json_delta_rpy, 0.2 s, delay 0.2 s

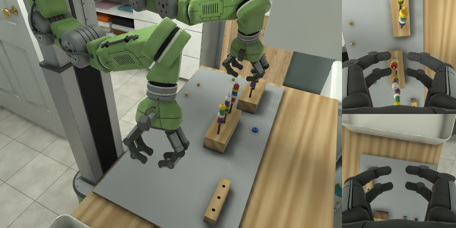R 512 -386 209, 6 -33 -94, -98 -18 0, 24, tips 18 -21 130, 18 20 131, -18 20 130, -18 -20 130. L 588 58 212, 3 29 -96, 99 -11 0, 27, tips 18 22 131, 18 -22 131, -18 -22 131, -18 21 131. Base. Camera 713 -689 649, -36 68 -64, 88 47 0

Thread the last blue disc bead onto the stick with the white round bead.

{"right": {"position": {"x": 0.4, "y": -0.2, "z": -0.3}}, "left": {"position": {"x": 28.0, "y": -1.4, "z": -7.6}, "rotation": {"roll": -0.2, "pitch": 0.1, "yaw": -8.3}}}
